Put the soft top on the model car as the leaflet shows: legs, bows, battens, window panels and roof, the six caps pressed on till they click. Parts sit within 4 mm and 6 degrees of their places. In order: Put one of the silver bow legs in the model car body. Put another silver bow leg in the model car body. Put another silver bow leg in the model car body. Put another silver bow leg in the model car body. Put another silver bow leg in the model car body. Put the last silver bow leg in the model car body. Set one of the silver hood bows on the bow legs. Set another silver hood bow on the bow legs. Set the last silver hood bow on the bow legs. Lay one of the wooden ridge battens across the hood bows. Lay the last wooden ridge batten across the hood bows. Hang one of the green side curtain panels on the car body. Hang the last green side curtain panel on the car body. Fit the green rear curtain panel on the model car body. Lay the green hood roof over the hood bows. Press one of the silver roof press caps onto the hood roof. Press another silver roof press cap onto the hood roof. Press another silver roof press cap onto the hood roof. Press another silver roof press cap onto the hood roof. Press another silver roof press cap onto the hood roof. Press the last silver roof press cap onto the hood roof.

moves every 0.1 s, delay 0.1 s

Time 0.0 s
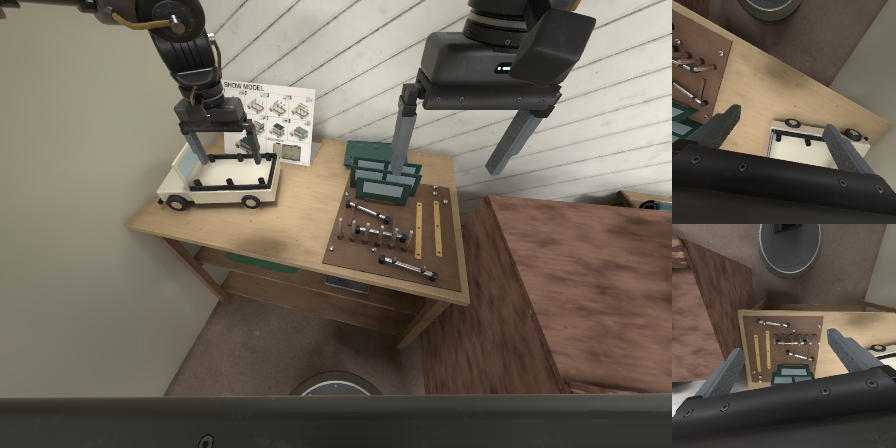C551 R531548304500600501400500499110e584467261 L438582356500600500400500500110e404501304 E500550

hold
R500498500 L500498500
R500494500e500494500 L500493500e500494500
R500487500e500487500 L500487500e500487500
R500481499e500480500 L500480500e500480500
R500476499e500478499 L500476499e500477499
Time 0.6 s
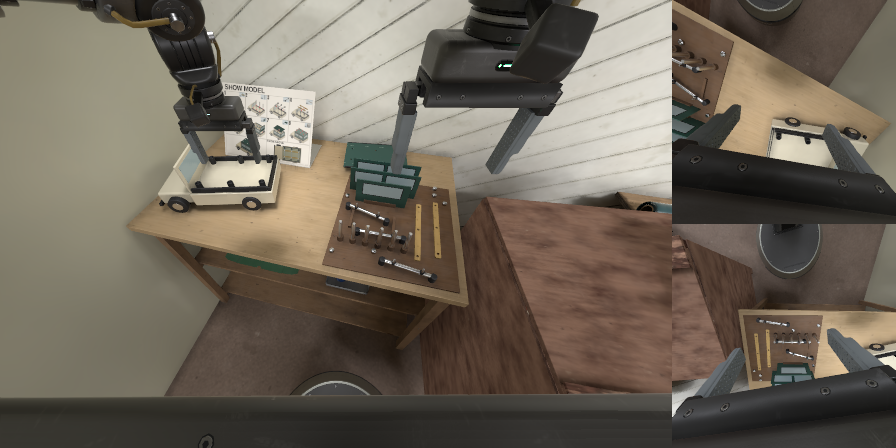C551 R531548304500600501400500500110e584468260 L438581356500600500400500500110e404502304 E500550

R500472499e499476497 L500472499e501475498
R500474500e500477498 L500474500e501476499
R500477500e500478500 L500477500e500478500
R500478500e500478501 L500479500e500479500
R500478501e500478500 L500479500e500478500
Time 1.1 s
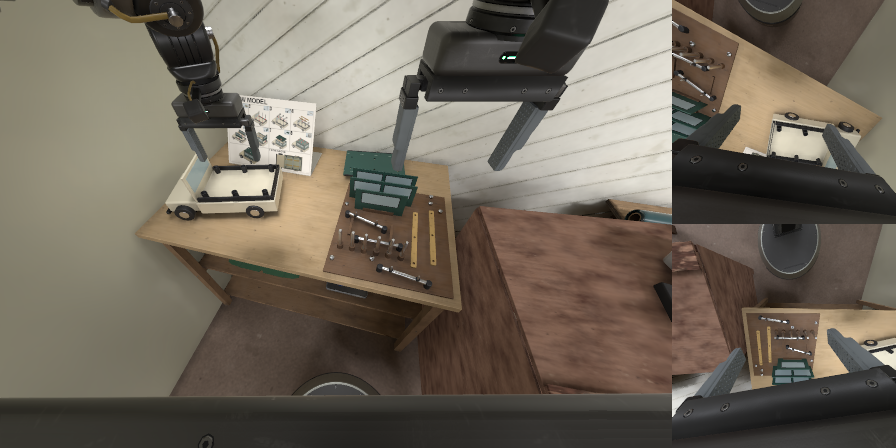C551 R530546304500600501400500500110e584468260 L438580356500600500400500500110e404501304 E500550

R500477500e500478499 L500477500e500477500
R500479500e500478500 L500478500e500478500
R500479499e500479501 L500479499e500479501
R500479500e500479501 L500480499e500479501
R500478500e500478500 L500478500e500478500
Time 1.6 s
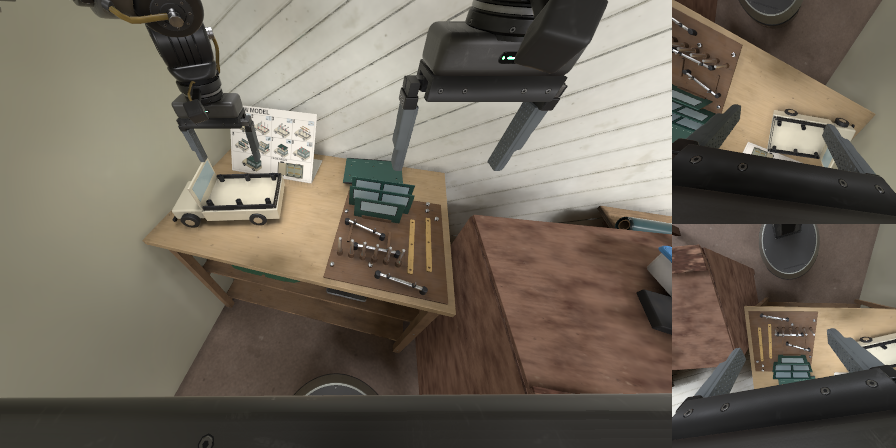C551 R530546304500600501400500500110e584468260 L438580356500600500400500500110e404501304 E500550

R500478500e500478500 L500478500e500478500
R500478500e500478500 L500478500e500478500
R500479500e500478500 L500479500e500479501
R501481500e501478501 L500480500e499480501
R500485500e501480503 L500485500e498482502
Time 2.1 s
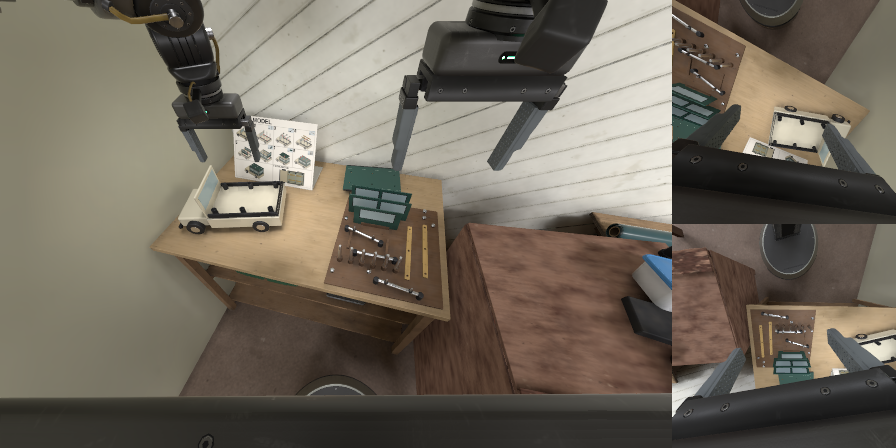C551 R530546304500600501400500500110e584468260 L438580356500600500400500500110e404501304 E500550

R500491500e501487503 L500492500e499488501
Le500496501
R500500500
hold
hold
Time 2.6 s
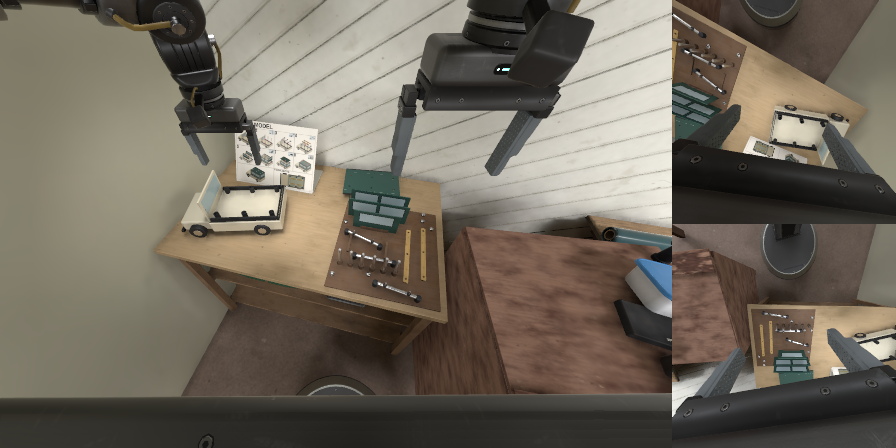C551 R531548304500600501400500500110e584467261 L438582356500600500400500500110e404501304 E500550

hold
hold
L501500500500501500500
L502502500500503500500
L503506501500506500500
L505510501501510499500
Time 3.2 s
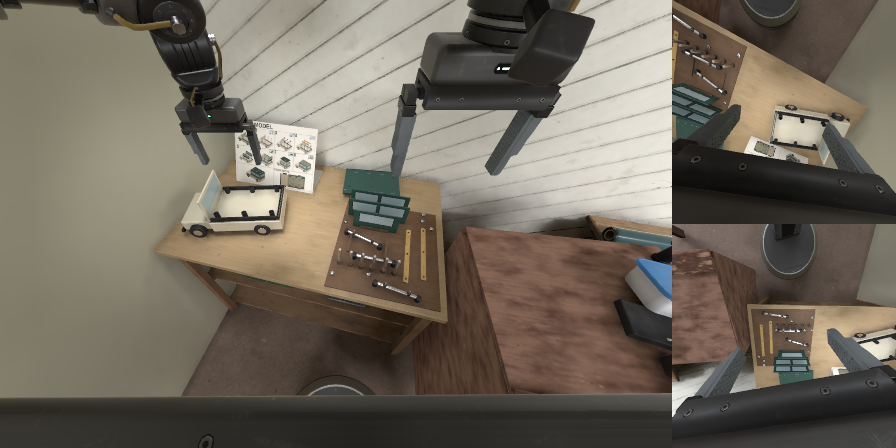C551 R531548304500600501400500500110e584467261 L438582356500600500400500501110e404501304 E500550

L508513502501513499500
L510516502501516498500
L512519502501520498500
L515523502502523497500e497516509
L517525501503526497500e497518510
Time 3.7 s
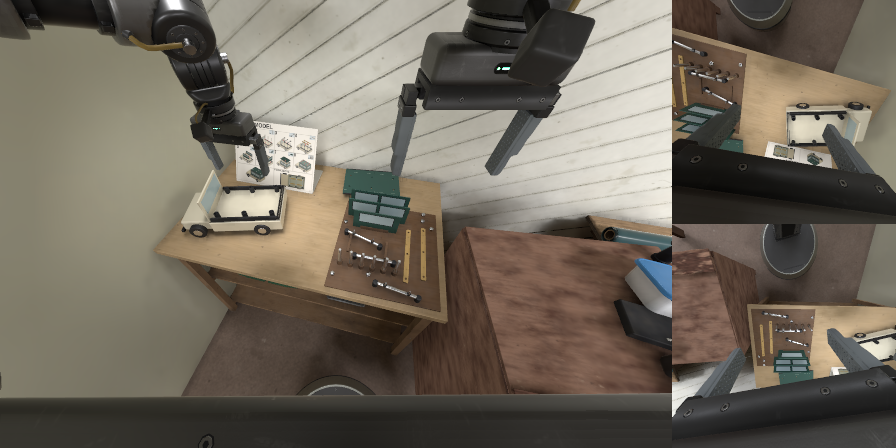C551 R531548304500600501400500500110e584467261 L442589357502600501403502526110e404505307 E500550

L520528500503529496500e497520511
L522529499504531496500e499520511
L526532497505533495500e499523511
L529533495506535494500e498525511
L532533494506537493500e498527511
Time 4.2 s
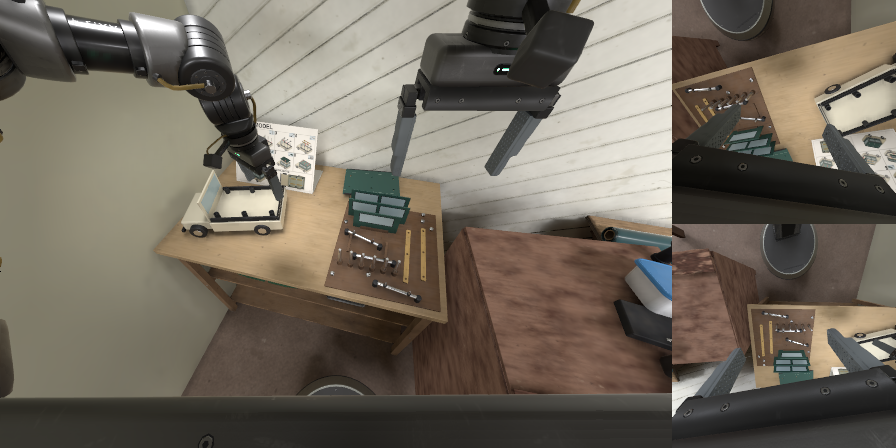C551 R531548304500600501400500499110e584467261 L453604357510599504429504571110e403515312 E500550

L535533491508538492500e498529511
L537533489509539491500e498530510
L539532486511539490500e497532509
L541530483513539489500e497533508
L543528480515539488500e497535507
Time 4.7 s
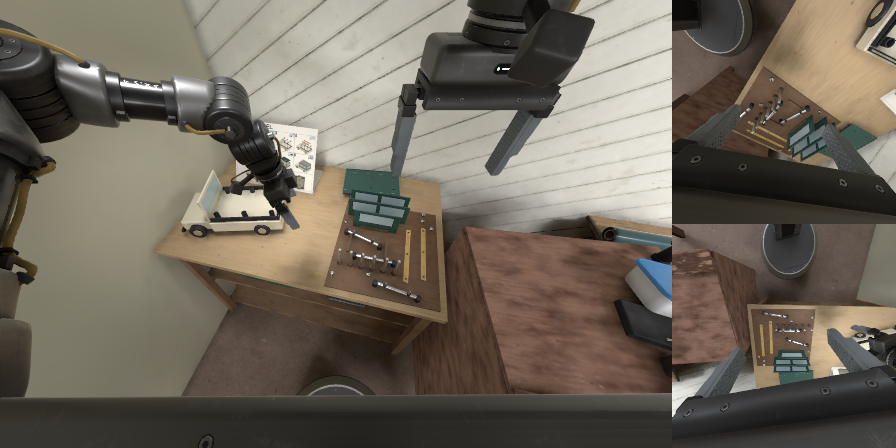C551 R531548304500600501400500500110e584467261 L471621352527596506489497599110e403530318 E500550

L544524478517539488500e497536506
L544520476519537487500e498539505
L544516475520535486500e497540503
L543512473522533486500e496540502
Re500501500 L541509472524531486500e497541500
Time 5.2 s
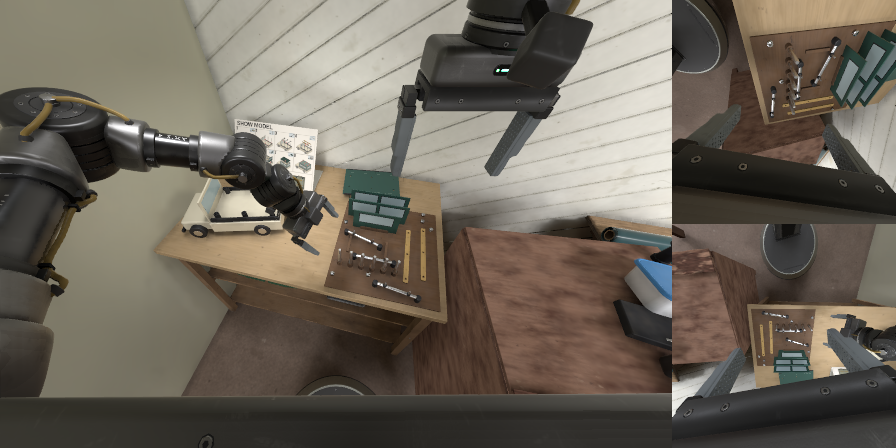C551 R531548304500600501400500500110e584467261 L493633341551586507548465580110e402548321 E500550

L539503474525527486500e497538498
L537501474526525486500e497541496
L534497475527522487500e496542494
L529494477527518488500e496541492
L525491479527515489500e497538491
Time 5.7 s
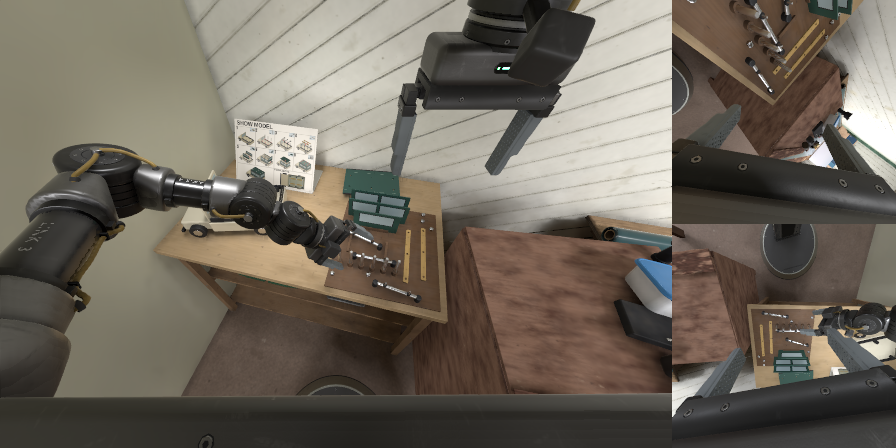C551 R531548304500600501400500500110e584467261 L512635328573567511563427528110e401568320 E500550

L521489481527512491500e497538489
L518488483527510492500e498538488
L514488485526507494500e498536487
L510488488525505496500e498536485
L506489489524503498500
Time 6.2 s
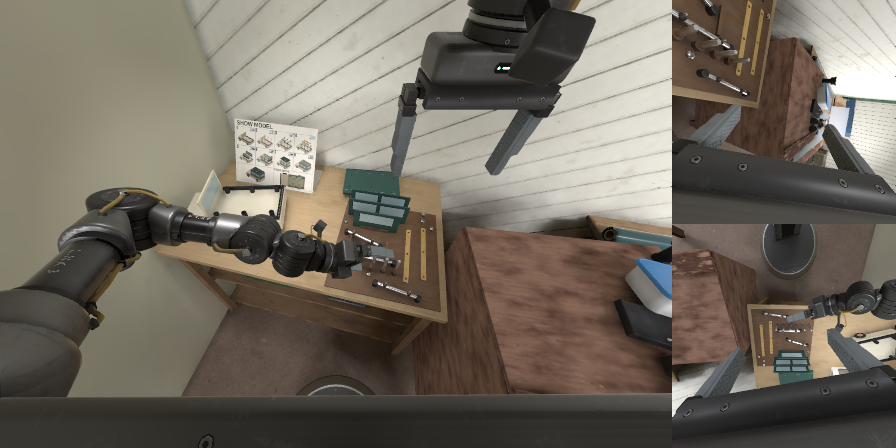C551 R531548304500600501400500499110e584467261 L522629319585548522552417478110e400586315 E500550

L502490491522501499500
L500491493520500500500e498530483
L498492495519499502500e498530482
L496494496517499504500e499527482
L494495496515498504500e499523484
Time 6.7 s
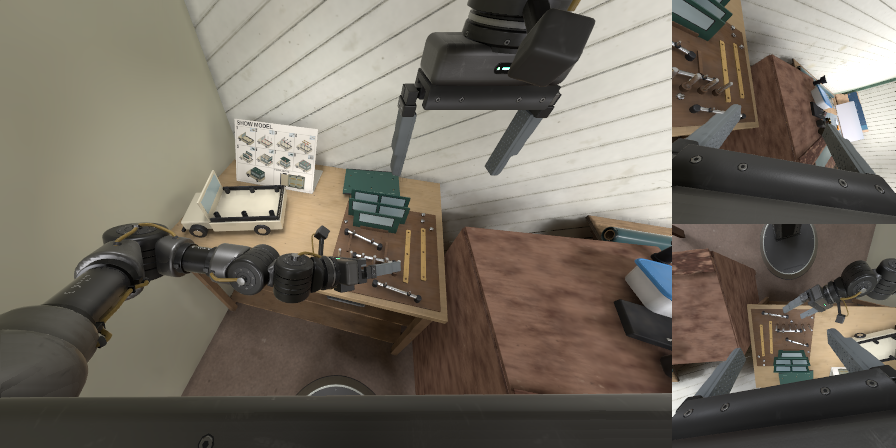C551 R531548304500600501400500500110e584467261 L524625315586537536551431448110e400601307 E500550

L493498497513498505500e499522484
L492499497512498505500e499521484
L492499498510498506500e499518485
L492500497509498506500e499516486
L493500497507499505500e500514487
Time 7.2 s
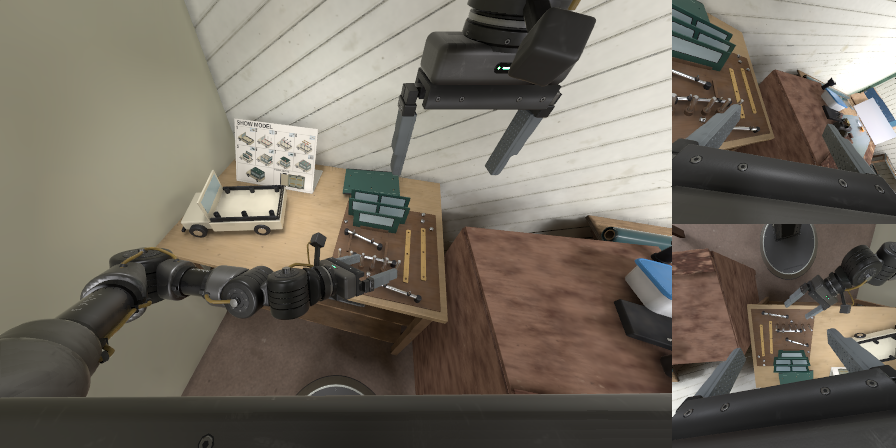C551 R531548304500600501400500500110e584467261 L520623313581535546558450436110e399611299 E500550

L493501497506499505500e499512489
L494501498505499504500e500510491
L495501499504499504500e500508492
L496501499503500503500e500506494
L497500499502500502500e500505495
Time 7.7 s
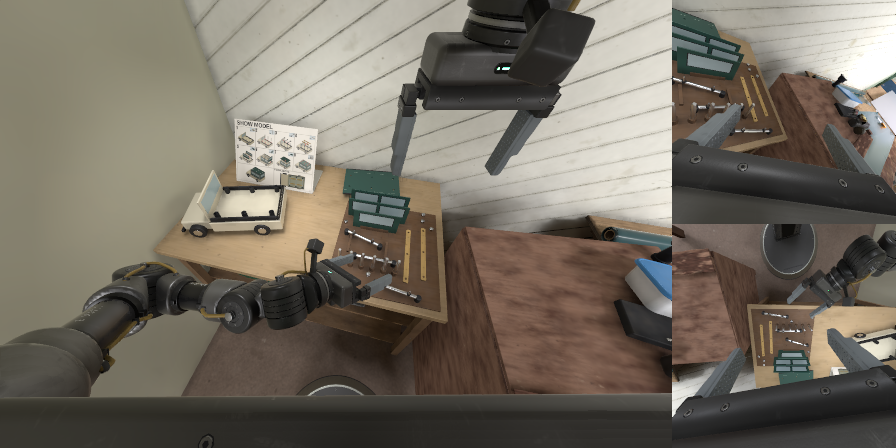C551 R531548304500600501400500500110e584467261 L517624312577537551563462433110e399617294 E500550

hold
L500500500
hold
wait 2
Le501507493
Le501517482
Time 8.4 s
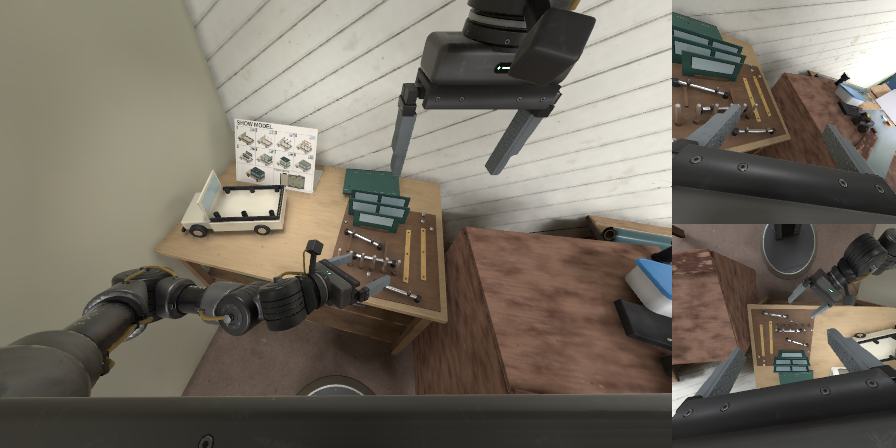C551 R531548304500600501400500500110e584467261 L516624312577537552564464432110e398618293 E500550

Le503524474
Le505525471
Le508524471
Le510523470
Le513523470
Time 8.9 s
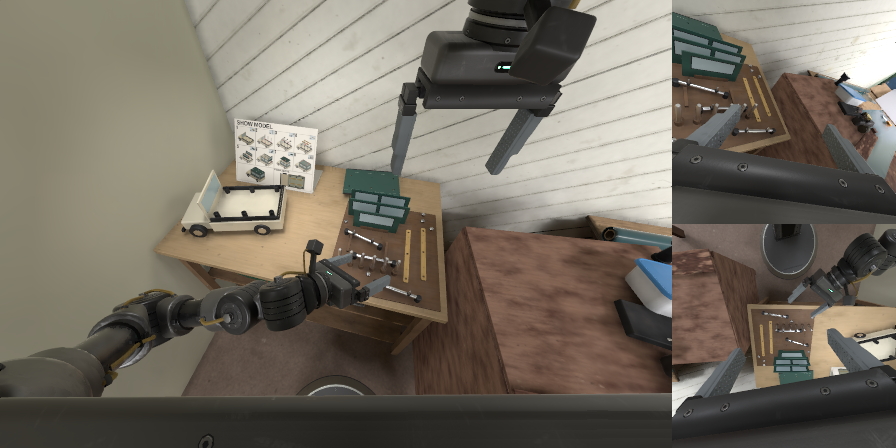C551 R531548304500600501400500500110e584467261 L516624312577537552564464432110e400628282 E500550

Le516522471
Le517520472
hold
hold
hold
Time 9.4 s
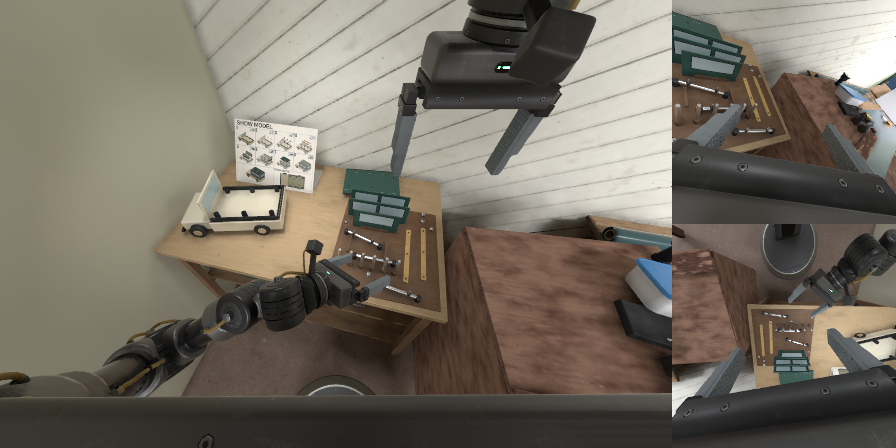C551 R531548304500600501400500500110e584467261 L516624312577537552564464432110e407638269 E500550

hold
R500500500 B500500503
B500500510
B500500521
B500500533
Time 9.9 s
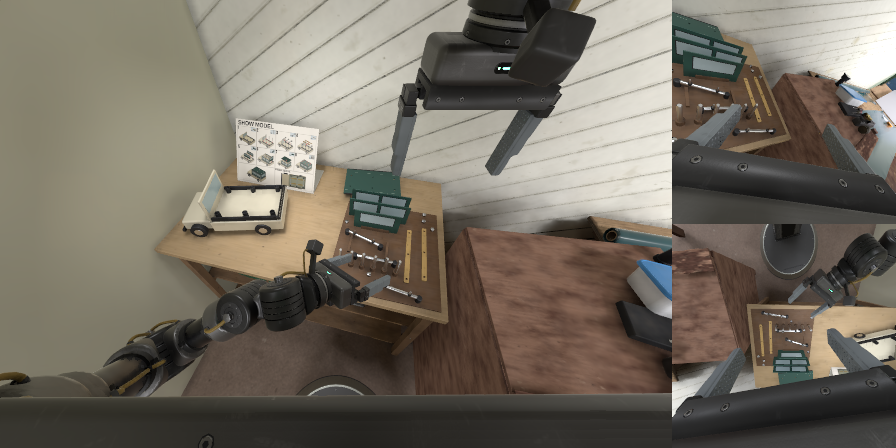C551 R531548304500600501400500500110e584467261 L516624312577537552564464432110e406638268 E500550

L498500500 B500500544
R497500501 B500500554
B500500561
B500500569
B500500574
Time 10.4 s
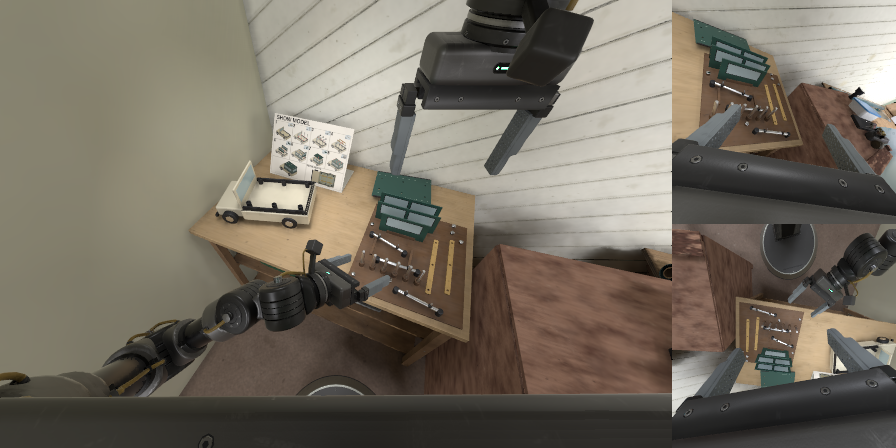C551 R530548304500600501400500500110e584467261 L516624312577537552564464432110e406638268 E500550

B500500580
L499500500500499500500 B500500582
B500500585
B500500584
B500500584
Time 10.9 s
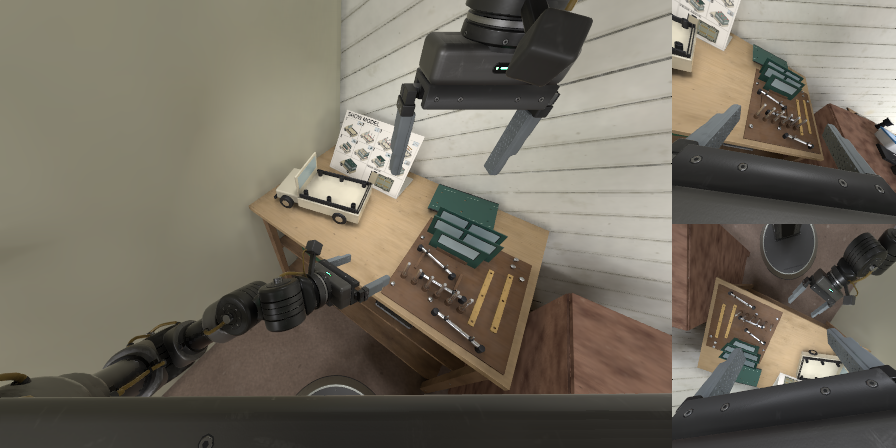C551 R530548304500600501400500500110e584467261 L515624312576538553564464433110e407638268 E500550

B500500582
B500500576
B500500570
B500500563
B500500556
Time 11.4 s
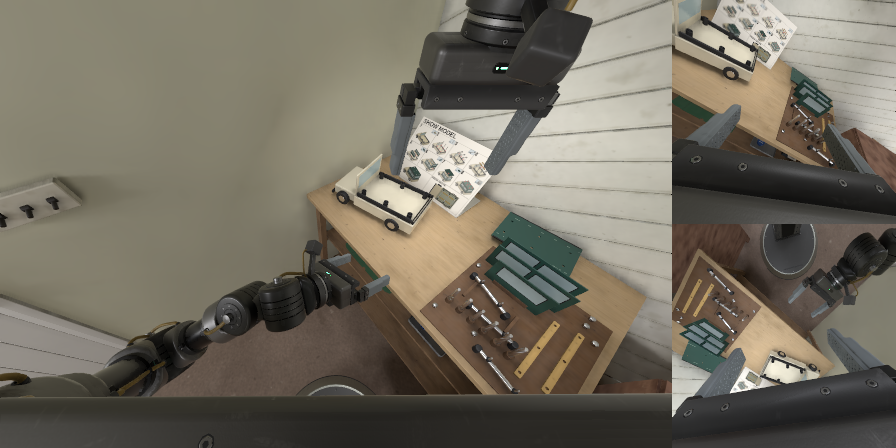C551 R530548304500600501400500500110e584467261 L516624312576537553564464433110e407638267 E500550

B500500547
L501500499 B500500537
B500500526
B500500514
R502500499 L502499500500501500500 B502500508
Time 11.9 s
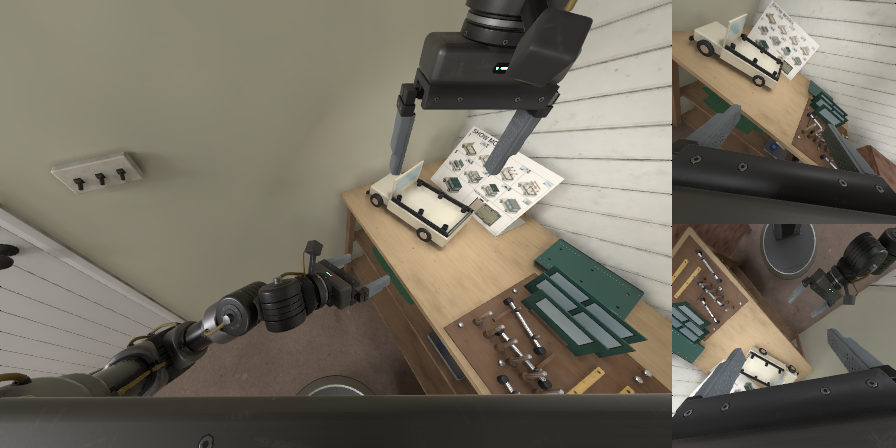C551 R530548304500600501400500500110e584467261 L516624312576537553564464433110e407638267 E500550

B509500514
B519500530
L498502503 B530501547
B538502561
B543503569
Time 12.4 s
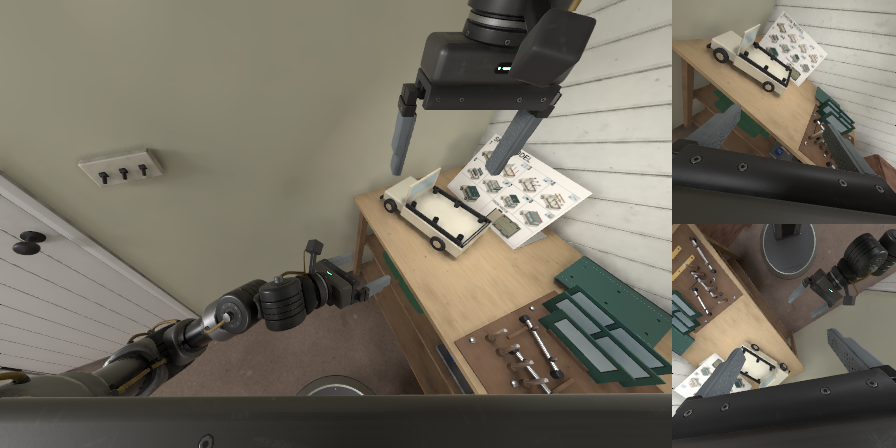C551 R530548304500600501400500499110e583467263 L515623312577537552564464432110e405638271 E500550

R496501504 L498501503500499500500 B544503571
R498499499 B543503567
B538502560
B531502549
B520501533
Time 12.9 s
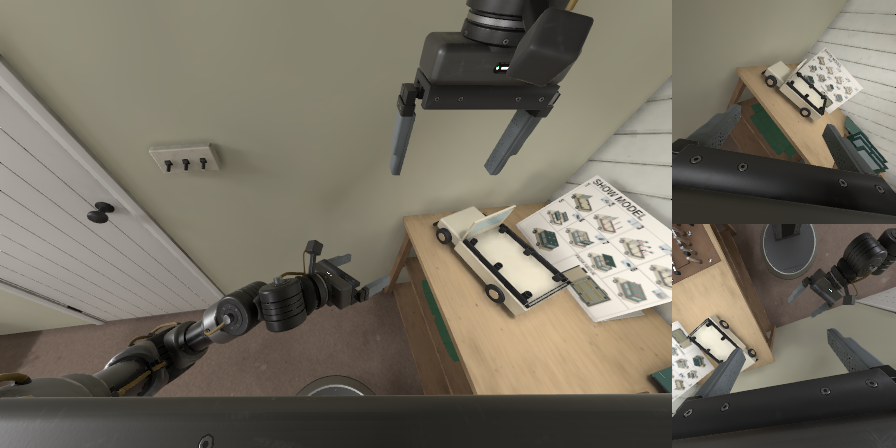C551 R530548304500600500400500499110e584467260 L516624312576538553564464433110e407638267 E500550

B510500515
R502499495 L502498496500501500500 B506500497
B510500483
L502499498 B519500469
R502501504 L502502503 B527499456
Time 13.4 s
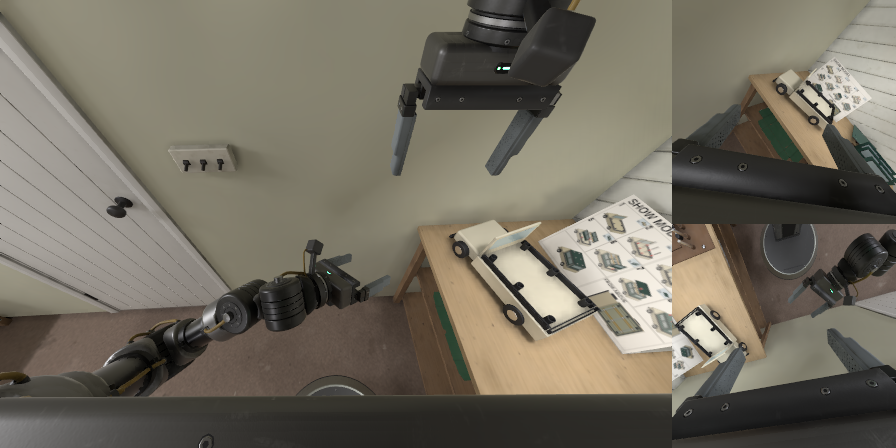C551 R531548304500600501400500500110e584467262 L516623312577537552564464432110e407638270 E500550

B535498444
B541498435
B546497428
R503500499 B548497423
B551496419
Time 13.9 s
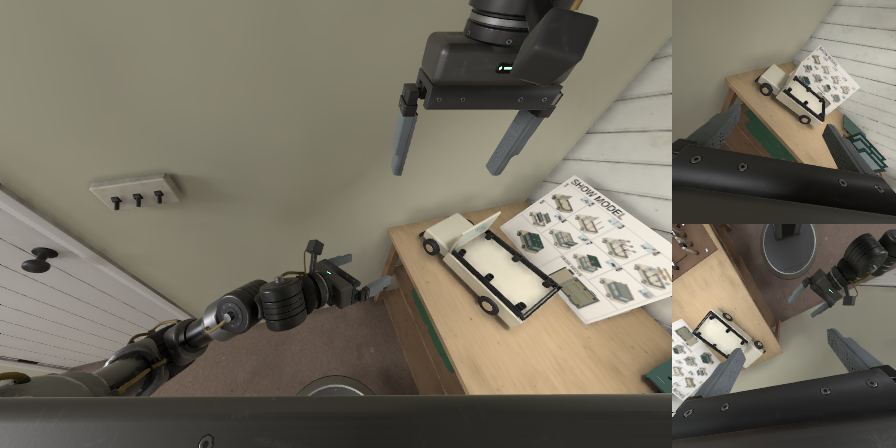C551 R531548304500600500400500500110e585467260 L516624311577538552564464432110e407638268 E500550

L502500499 B552496419
B551496421
B548497426
L500499499 B545497430
B539498438
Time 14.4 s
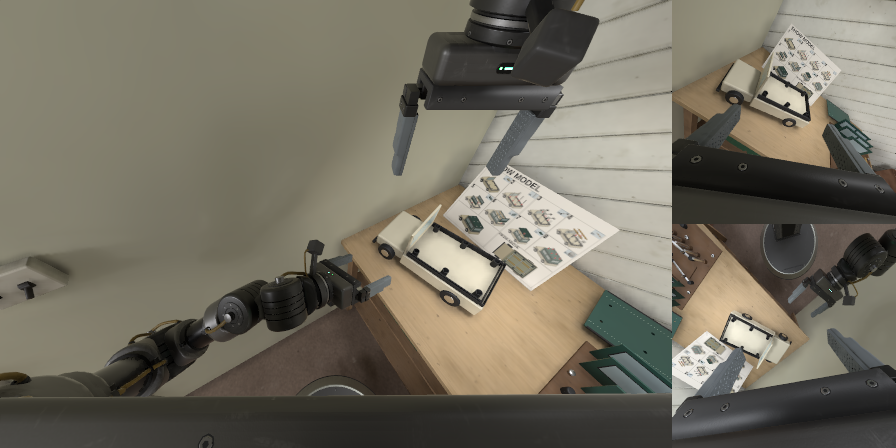C551 R531548304500600500400500500110e585467260 L516624311577538552564464432110e407638268 E500550

B532498450
B525499461
L498499498 B516499474
B508499488
R497499497
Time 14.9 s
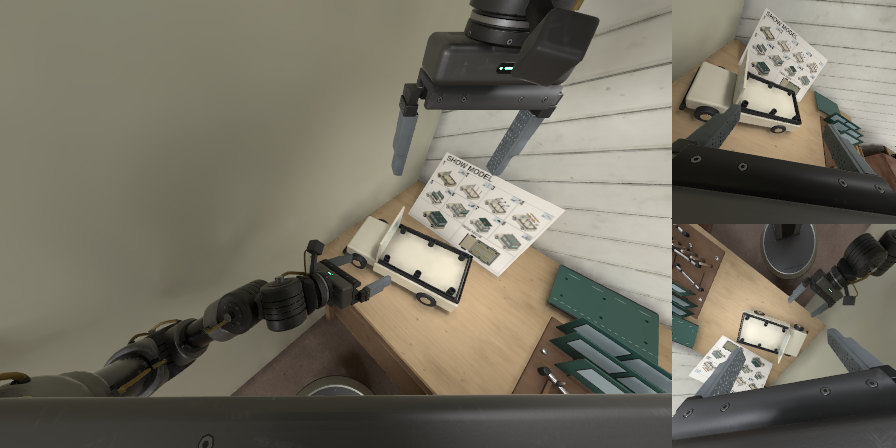C551 R531548304500600500400500500110e584467260 L516624311577538552564464432110e406638268 E500550

hold
hold
L500500500
hold
hold
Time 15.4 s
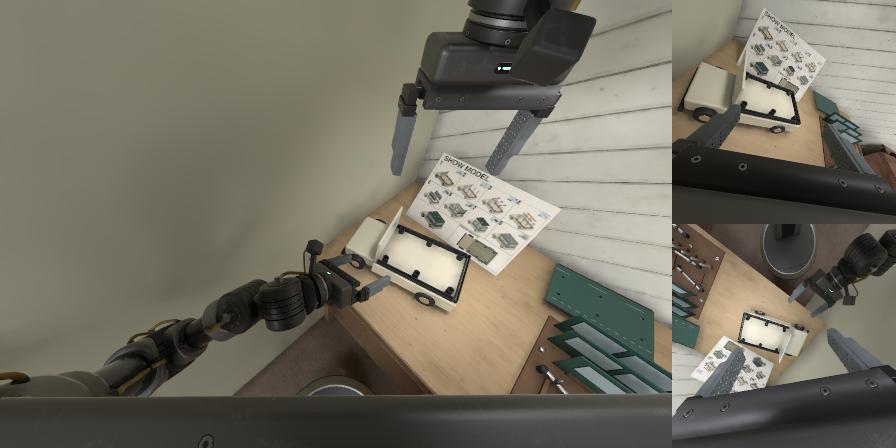C551 R531548304500600501400500500110e584467261 L516624312577537552564464432110e407638269 E500550

hold
hold
hold
E487502
E461505
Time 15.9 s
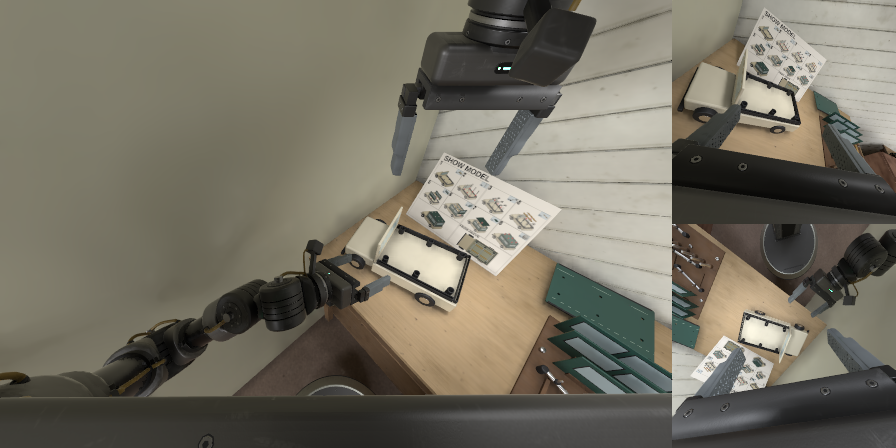C551 R531548304500600501400500500110e584467261 L516624312577538552564464432110e407638269 E500550

E425510
E392515
E370518
E362519
E371517
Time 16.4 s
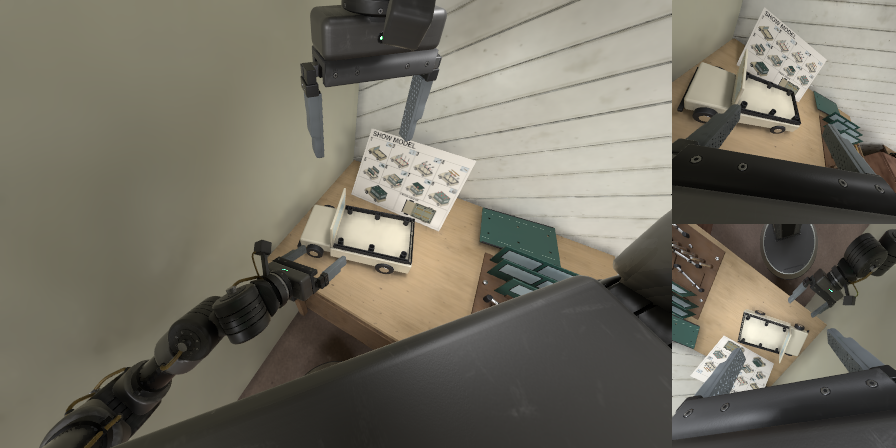C554 R500547311500600500407500463110e565466291 L483623313552538576584464460110e397637233 E478553

E395514
E431509
hold
hold
hold
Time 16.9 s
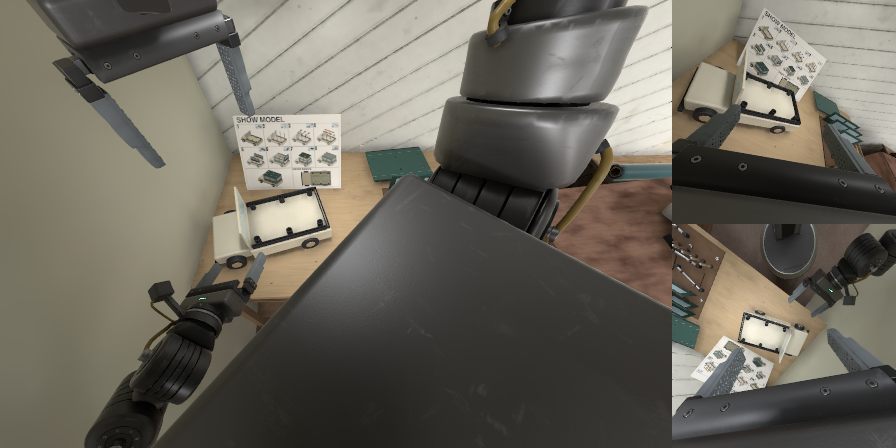C558 R458545303499600500437500422110e525464317 L443621296508538592593464506110e407635185 E449557

hold
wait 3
R500500500
R499502501499502500500
R498505502497505501500
R496508504496508502500e497509519
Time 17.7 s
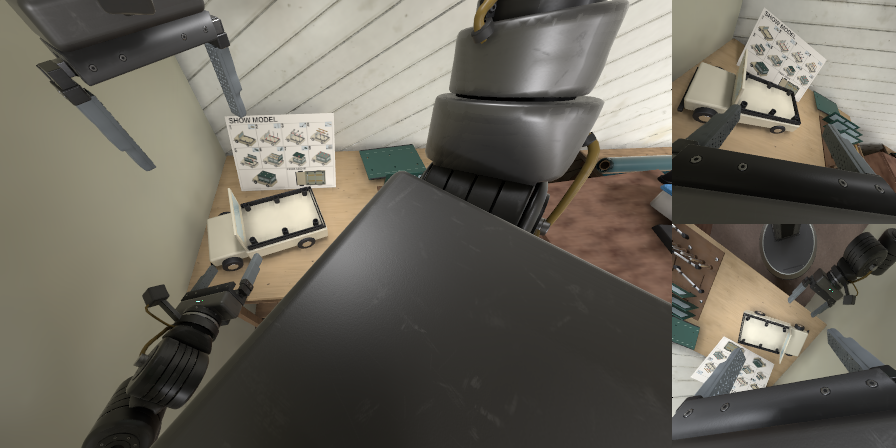C558 R456546303499600499437499422110e523464318 L441621296507538592593464508110e407635183 E448557

R495511506494510502500e496513526
R494513508492514502500e496517532
R493516510491517502500e496522536
R493520511490520501500e496527541
R493523512488524501500e497533544
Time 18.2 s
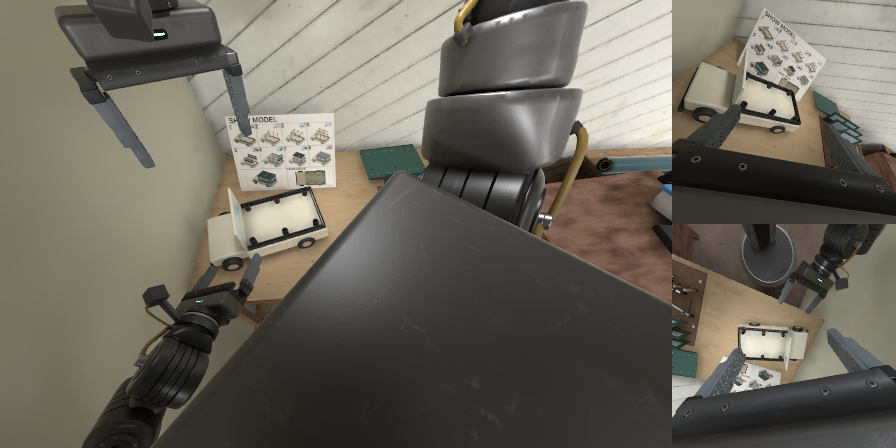C558 R453552306495599488421488440110e522472332 L441621296507538592593464508110e407635183 E448557

R493526515486528500500e500539547
R494530518485531499500e503545548
R495533520485534498500e507551547
R497537522484537496500e511556545
R501540525483540494500e517560541
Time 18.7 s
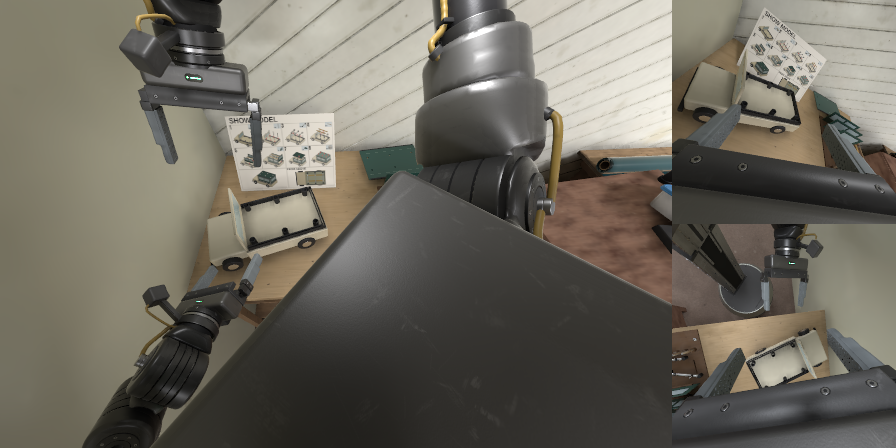C558 R450567315484594469402481492110e523492355 L441621296507538592593464508110e408635183 E448557

R505544527482543492500e523563537
R510548529483546490500e529565531
R516551531483547488500e534564524
R523554532484549486500e540562517
R530555532484549484500e546557510
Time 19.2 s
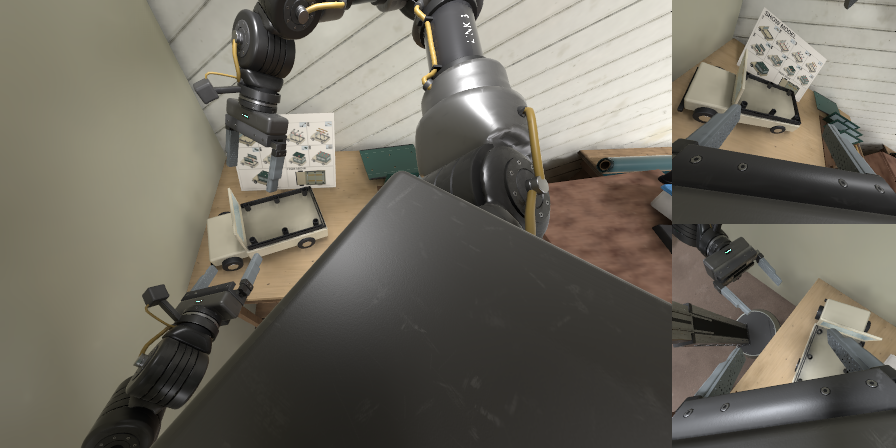C558 R455591329470586459426506567110e535524372 L442621296507538592593464508110e407635183 E448557

R537556532486550483500e548551502
R545555531487550482500e552545495
R552553529489549481500e553537491
R559550527491548481500e553528484
R564546525493547480500e550519480
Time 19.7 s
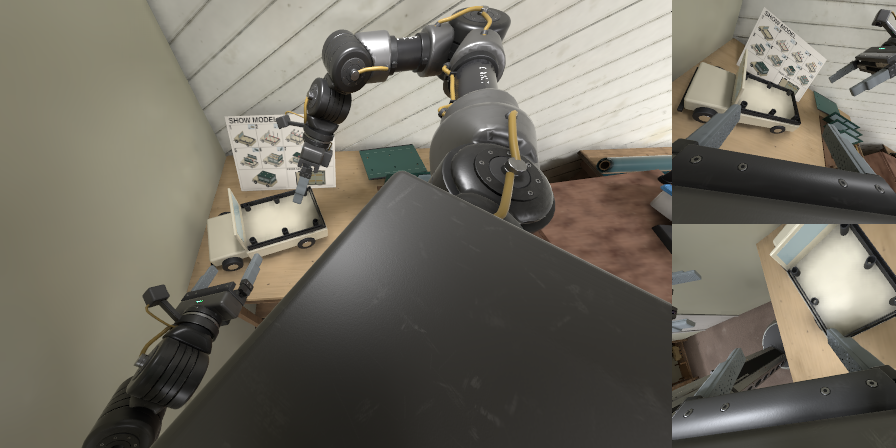C558 R476619345464588468509537592110e560549373 L441621296507538592593464508110e408635183 E448557

R567540522495544481500e547512479
R570535519497542481500
R571529516499539482500
R569521513501536483500
R565515510502532484500
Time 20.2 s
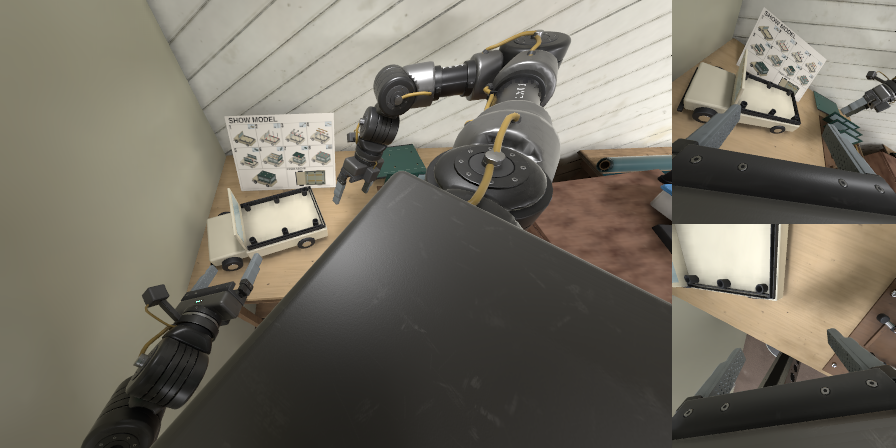C558 R511637356476596485579528554110e584554362 L441621296507538592593464508110e407635183 E448557

R559510508503528485500e524488482 Le501500500
R553506507504524487500e519485484
R546503506504520489500e515485486
R537501505503516491500e512489489
R529500503503512493500e508492492
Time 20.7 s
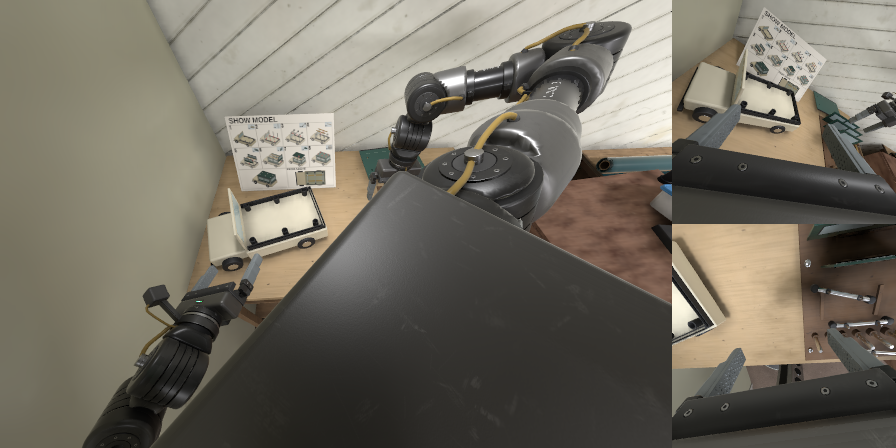C558 R539641359494600497599506514110e596548352 L441621296507538592593464508110e408635183 E448557

R519499502502507495500e505494495
R509499501501504498500
hold
hold
hold
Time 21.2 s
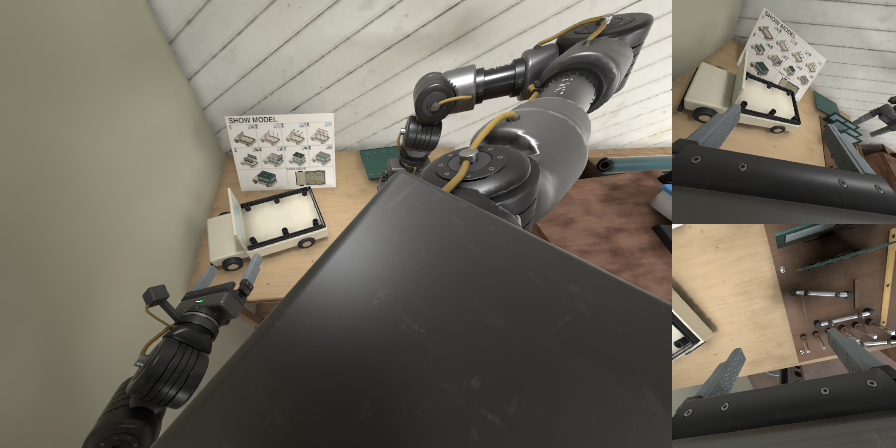C558 R546641360500600500600500505110e599545349 L441621296507538592593464508110e408635183 E448557

hold
R503507492500499500460
R507515483500499500460
R512525474500499499460
R515531468500499500460
R516534465500499500460
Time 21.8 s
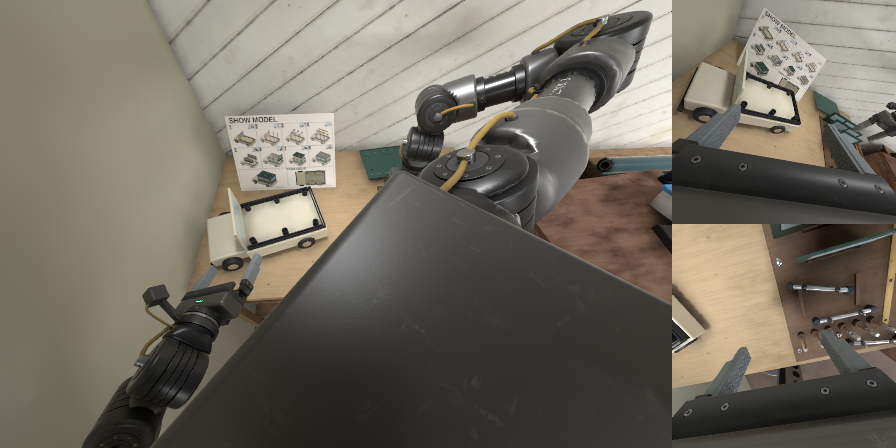C558 R548647355500600500600500506088e599545349 L441621296507538592593464508110e408635183 E448557

R516534465501499500460
R514534467501499500471
R513531471
R510525479
R507517487
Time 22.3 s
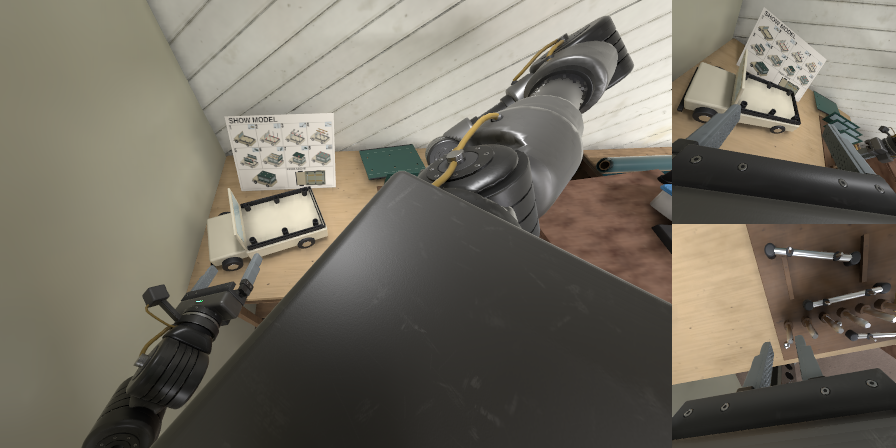C558 R556664338501600501600499507030e597549352 L441621296507538592593464508110e408635183 E448557

R504509494
hold
R500500499
hold
hold
hold
